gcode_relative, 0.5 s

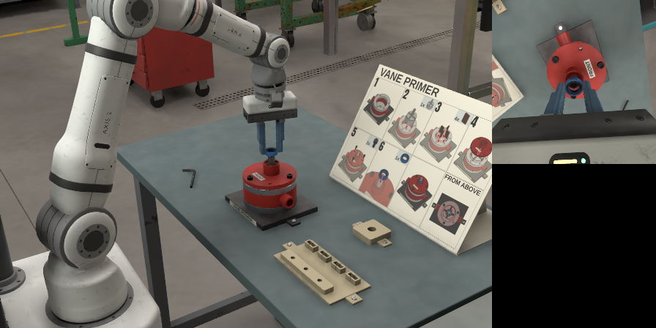R 534 124 1000, -1 0 -100, -97 26 1, 28. Camera -119 -1048 1632, 40 80 -45, 88 -47 -4

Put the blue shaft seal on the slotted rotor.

G91 G1 X0.1 Y-0.5 Z-21.8 A0.0 B0.0 C0.0 S0.0
